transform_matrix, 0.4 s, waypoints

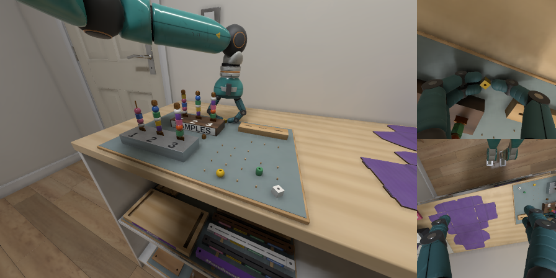R 370 -172 388, 0 0 -100, 0 100 0, 126, tips 0 -75 146, 12 74 147, -12 74 147. L 585 255 8, -2 3 -100, 45 -89 -4, 15, tips 0 16 129, 12 -15 130, -12 -16 131. Base. Head 34 29. Camera 178 51 193, 73 49 -48, 56 -83 0
right matrix: -1.000 0.001 -0.003 0.370 0.001 1.000 0.000 -0.172 0.003 0.000 -1.000 0.388; gripper: 0.126; thumb: 0.000 -0.075 0.146; index: 0.012 0.074 0.147; middle: -0.012 0.074 0.147
left matrix: 0.893 0.449 -0.023 0.585 0.449 -0.893 0.029 0.255 -0.008 -0.036 -0.999 0.008; gripper: 0.015; thumb: 0.000 0.016 0.129; index: 0.012 -0.015 0.130; middle: -0.012 -0.016 0.131
base: 0.000 0.000 0.000
head: 0.593 0.504

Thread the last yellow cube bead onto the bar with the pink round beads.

right matrix: -1.000 0.001 -0.004 0.371 0.001 1.000 0.000 -0.172 0.004 0.000 -1.000 0.388
left matrix: 0.893 0.449 -0.025 0.585 0.450 -0.893 0.030 0.256 -0.009 -0.038 -0.999 0.006; gripper: 0.004; thumb: 0.000 0.011 0.130; index: 0.012 -0.010 0.130; middle: -0.012 -0.011 0.131
